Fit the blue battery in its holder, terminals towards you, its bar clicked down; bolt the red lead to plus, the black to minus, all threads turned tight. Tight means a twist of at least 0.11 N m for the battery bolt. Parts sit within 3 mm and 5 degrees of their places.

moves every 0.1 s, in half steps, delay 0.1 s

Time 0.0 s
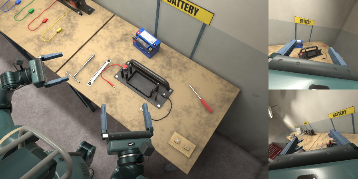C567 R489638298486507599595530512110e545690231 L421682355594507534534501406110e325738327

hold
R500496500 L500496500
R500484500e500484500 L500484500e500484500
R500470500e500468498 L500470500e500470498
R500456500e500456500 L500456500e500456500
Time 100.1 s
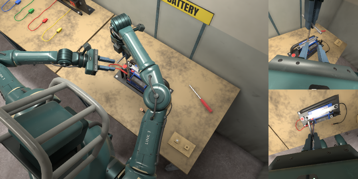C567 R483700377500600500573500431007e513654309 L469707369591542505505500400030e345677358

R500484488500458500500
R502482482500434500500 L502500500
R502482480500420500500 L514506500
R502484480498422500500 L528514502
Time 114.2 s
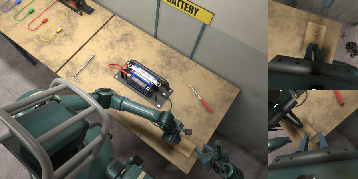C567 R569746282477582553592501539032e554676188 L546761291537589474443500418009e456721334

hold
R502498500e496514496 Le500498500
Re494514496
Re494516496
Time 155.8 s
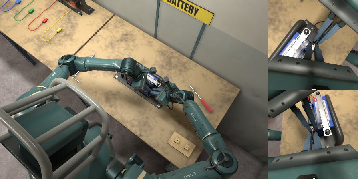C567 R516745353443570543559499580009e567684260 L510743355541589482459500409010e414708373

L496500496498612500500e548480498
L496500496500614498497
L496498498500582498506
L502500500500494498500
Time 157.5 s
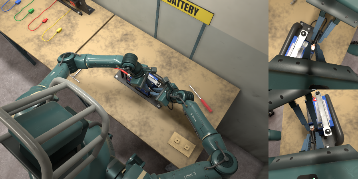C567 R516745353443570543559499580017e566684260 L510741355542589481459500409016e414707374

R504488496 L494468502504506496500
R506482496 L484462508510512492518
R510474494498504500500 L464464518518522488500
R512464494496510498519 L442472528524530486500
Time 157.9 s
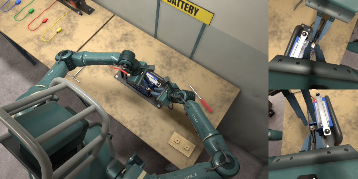C567 R517741352443570543560500580017e567681258 L507734357545588484451509414025e409704376

R510456494492520498500 L420484538532536486500
R510448494490532496500 L406496544538538490500
R514440492486544494500 L398502550542540498500
R518434490482552494500 L396504552544540504500
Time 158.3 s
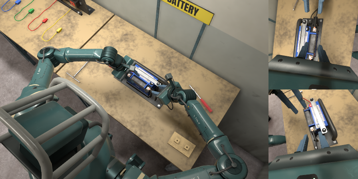C567 R520730350456575549576503565036e569668255 L487732367548587495431534436034e387699377

R522430488480556494500e486396492 L392504554544540510500
R524432486480558494500e480400494 L392504554544542514500
R526432484480558494500e474410496 L394506554542542516500
R526432482480558494500 L394512552540544520500
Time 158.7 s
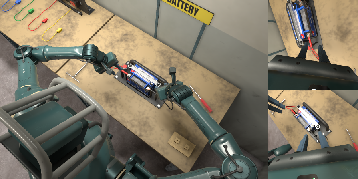C567 R524715347480583551596506528036e565648253 L464733378542590511414543474034e366690372

R524430482480560494500 L394520552538544522500
R522432482480558494500 L396526554536546522500
R520438484482550494500 L396532554532548522500
R516450486486542496500 L396536554530548524500
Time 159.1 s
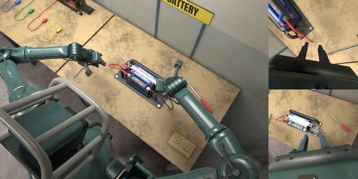C567 R529700343503591542599503486036e558633254 L442738390533592523406530515034e350681362

R512466490490530496500 L396536556530548524500
R506480492494518498500 L400538554530548524500
R502492496 L412542546526542522500
R502498500 L432542536520532516500
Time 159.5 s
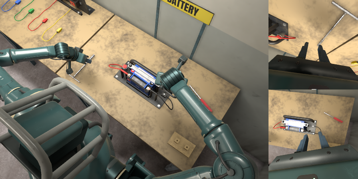C567 R530695342511592537596501471036e555629254 L421747401527591532414508550034e341673353

L458540522512520510500
L478536512506510506500
R500500500 L492528504
L498518500
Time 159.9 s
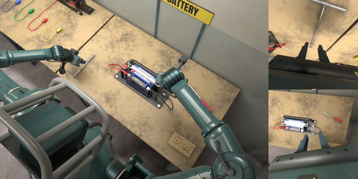C567 R531695342510592537596501471036e555629254 L415755404526590535419500559034e340673353

L500508500500500500500
hold
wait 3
L502498500
hold
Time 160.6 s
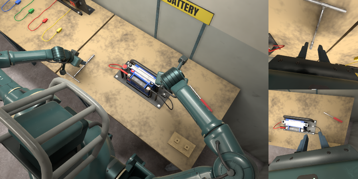C567 R531695342510592537596501471036e555629254 L415756404526590535419500559034e341673353

hold
L500508500500500500490
L500518500
L500532498502502500500
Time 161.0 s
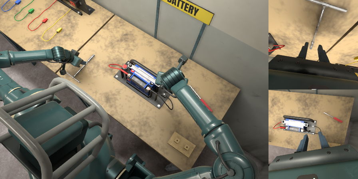C567 R531695342510592537596501471036e555629254 L415756404526590535419500559025e341674353

L502540498
L500538498
L500532500
L500524500
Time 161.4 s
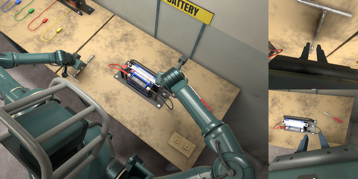C567 R531695342510592537596501471036e555629254 L415764404526590536420500560024e343677355

L500516500
L500508500
L500504500
hold
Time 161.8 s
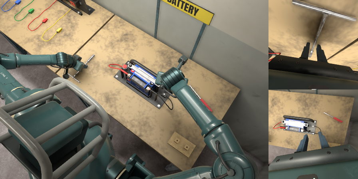C567 R531695342510592537596501471036e555629254 L415767404526590536420500560024e343678356

hold
L500500498500500500476
hold
hold
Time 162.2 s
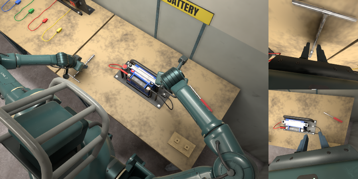C567 R531695342510592537596501471036e555629254 L415767404526590536420500560015e343678356

hold
hold
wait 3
L500492500
L500480500
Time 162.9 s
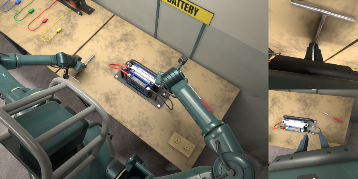C567 R531695342510592537596501471036e555629254 L415767404526590536420500560007e343678356

L504462500
L512450494498498498500
L532440484494492494500
L552438472492486488500
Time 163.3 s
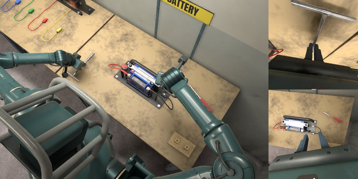C567 R531695342510592537596501471036e555629254 L417759403527590535419501558007e342675354

L576438458488478482500
R498500500498500500500 L592440448482472478500
R494496502496500500500 L598440446480466474500
R488494506494500502500 L596438448478464470500
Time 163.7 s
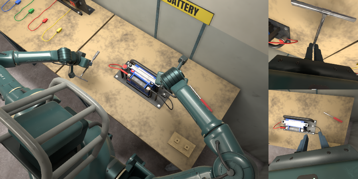C567 R530695342510593536596500471036e554629255 L433745393533589531411519542007e346679358

R478488512490500504500 L592438448476462466500
R468480516484500504500 L590440450472460466500e538520532
R456474522480500506500 L584444454468460466500
R450472524476500506500 L580450456466462466500
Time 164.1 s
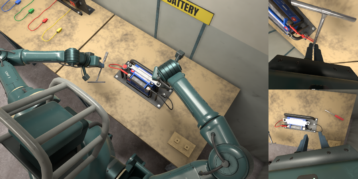C567 R525692345508596527596500471036e550627264 L453732382546585525411545509007e354684365

R448472524474500506500 L576454458464464466500
R448470524476500508500 L572458460462466468500
R454472522480500508500e454496554 L570462460460468470500
R462476518482500506500 L570466460460470470500
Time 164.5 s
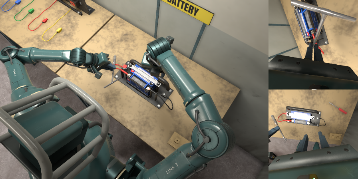C567 R514685350502600509596501471036e540626277 L469723373560578516427562472007e363689370

R472482512488500502500 L568472462458472470500
R482490508492500502500 L564476464454474472500
L562480466452476474500
L562482466450478474500
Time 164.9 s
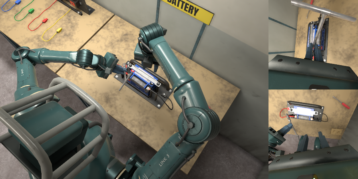C567 R508682352500600500596500472036e535626282 L484717365573568506449560438007e372696373

L560486464448482476500
L558488464446486480500
L558492466444490486500
R500500500 L556494468444492488500
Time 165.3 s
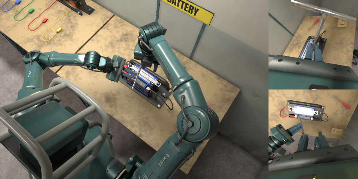C567 R508682352500600500596500472036e535626282 L497714357583555490466536413007e381705372

L550496472450494492500e538528496
L540498476458496494500
L528500484470498494500
L516500490482500496500
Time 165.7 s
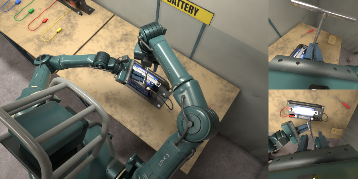C567 R508682352500600501596500472036e535626282 L507713352586544476471505405007e388711371

L506500496492500498500
L502498498
hold
hold
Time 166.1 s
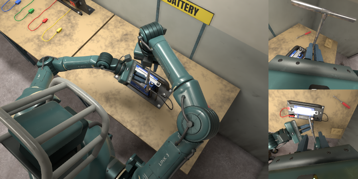C567 R508682352500600501596500472036e535626282 L508713351587542473471500404007e388712371

R500510502500500500490
R500520502500500502500
R500532504
R500540504500500504493
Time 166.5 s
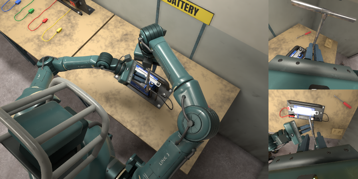C567 R508686353499600500596501471026e536628283 L508713351587542473471500404007e388712371

R500542502
R500538500
R500528500
R498520500
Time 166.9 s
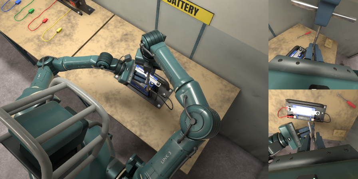C567 R508694353497600500596503472020e538631284 L508713351587542473471500404007e388712371

hold
R500502500
hold
R500500500500498500480
hold
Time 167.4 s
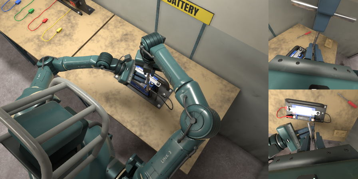C567 R508695353497600500596503472020e538632284 L508713351587542474471500404007e388712371

R500500500500500500500
hold
hold
hold
